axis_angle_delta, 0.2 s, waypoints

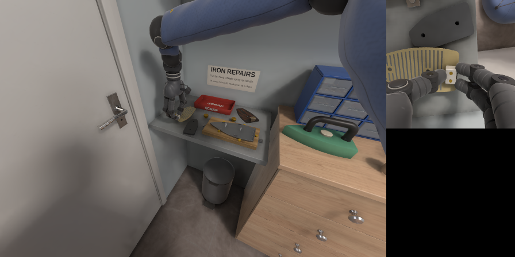R 689 274 924, 0 0 -100, -94 35 0, 13, tips 0 -18 176, 15 17 178, -15 17 177. Base. Camera 139 25 1301, 75 22 -62, 28 -96 0

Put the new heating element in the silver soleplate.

position: -0.1 -4.6 2.4; rotation: 0.00 0.01 1.00 12.9; gripper: 0.0; thumb: 0.0 2.4 -1.2; index: 0.0 -2.1 -0.9; middle: 0.0 -1.9 -0.8
base: 0.0 0.0 0.0
